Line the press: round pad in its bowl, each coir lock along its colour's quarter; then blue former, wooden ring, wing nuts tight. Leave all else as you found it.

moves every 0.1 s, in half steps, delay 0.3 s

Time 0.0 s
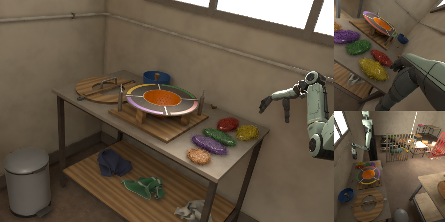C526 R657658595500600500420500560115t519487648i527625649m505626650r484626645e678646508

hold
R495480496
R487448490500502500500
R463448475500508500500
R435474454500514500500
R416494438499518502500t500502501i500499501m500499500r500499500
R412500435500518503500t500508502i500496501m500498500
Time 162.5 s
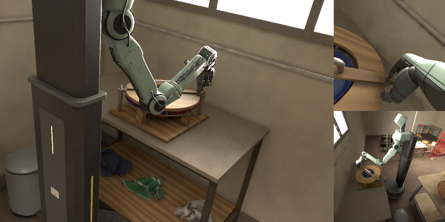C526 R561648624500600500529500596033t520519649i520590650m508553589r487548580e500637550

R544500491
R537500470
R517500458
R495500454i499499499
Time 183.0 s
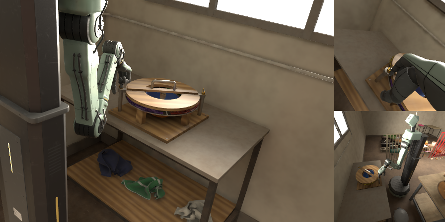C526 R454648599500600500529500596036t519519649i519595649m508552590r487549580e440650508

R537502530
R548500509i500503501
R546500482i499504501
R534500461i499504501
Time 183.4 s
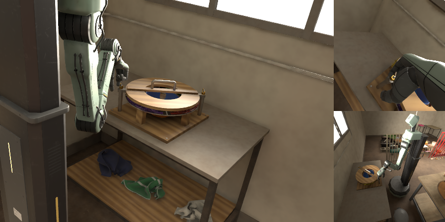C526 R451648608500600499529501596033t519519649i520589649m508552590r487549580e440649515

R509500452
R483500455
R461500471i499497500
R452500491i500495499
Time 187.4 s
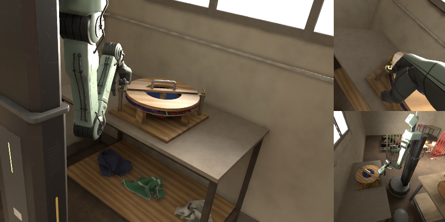C526 R455649597501600500531500595041t519519649i517604650m508552590r487549580e440651505

R457502511i504476499
Ri505476498
Ri505475498
Ri505475498
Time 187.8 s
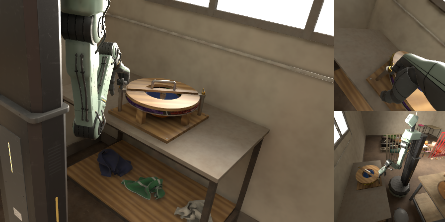C526 R453649598500600500536500593039t519519649i517601649m508552590r487549580e439651506

Ri505474497
Ri505473497
R459502505i506472497
Ri506472496
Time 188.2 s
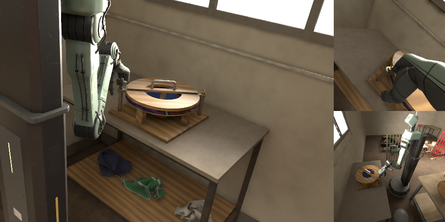C526 R453649598500600500537500593038t519519649i518599650m508552590r487549580e439651506

Ri506471496
R466502502i506471496
R480502500i506470496
R491498498i506470495
R498492496
R500478497i504483496
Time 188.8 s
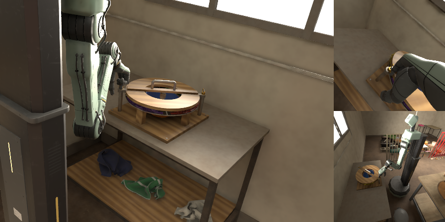C526 R453649598500600500537500593037t519519649i518596650m508552590r487549580e439651506

R508460499i497516504
R492458497t500501500i496523505
R458468493t500498500i496524504
R424474488501500498500t500494500i498517501
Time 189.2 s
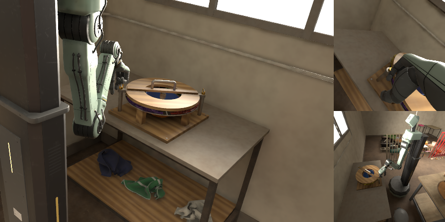C526 R453647598500600500530500595022t519519649i524567645m508552590r487549580e440650508

R404474486506500499500t500490500i499514500
R398474484507498500500t501489500i500512500
R399474482510496500500t500489500i500511500
R409476485512496501500t500489500i500511500
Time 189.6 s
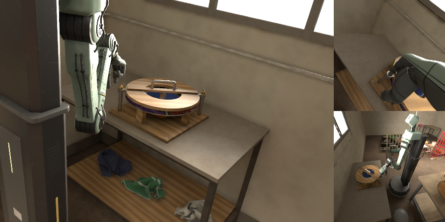C526 R445639596501600500529500596037t519517649i520594650m508552590r487549580e438649512

R427480488509498502500t500488500i500511500
R452488491506498502500t500488500i500511500
R481496496t500489499i500510499
R498500499t500492498i500508498
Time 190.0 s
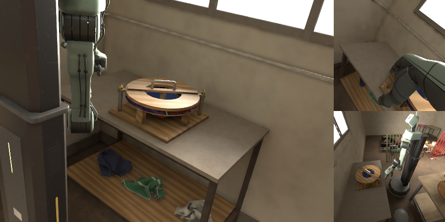C526 R423634593501600508527492596058t519504649i519609650m508552590r487549580e431649511

hold
hold
hold
hold
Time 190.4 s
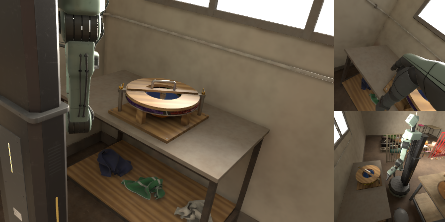C526 R417632592501599511527489596079t519490648i519622649m508552590r487549580e429649510

hold
hold
hold
hold
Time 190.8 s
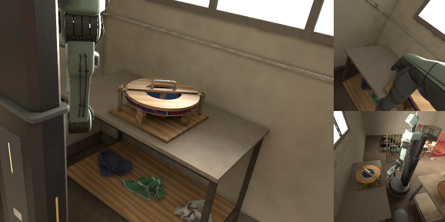C526 R417632592500599511527489596081t519487647i519622649m508552590r487549580e429649510

hold
hold
hold
hold
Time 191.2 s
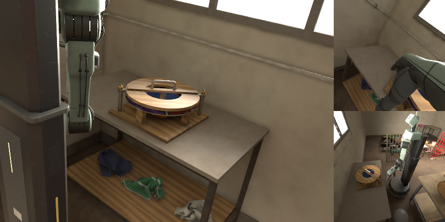C526 R417632592500599511527489596081t519487647i519622649m508552590r487549580e429649510

hold
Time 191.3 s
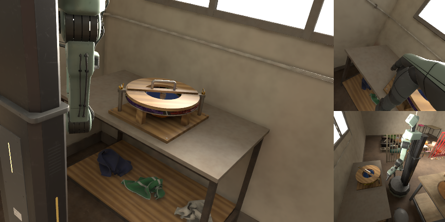C526 R417632592500599511527489596081t519487647i519622649m508552590r487549580e429649510

hold
hold
hold
hold
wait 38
done
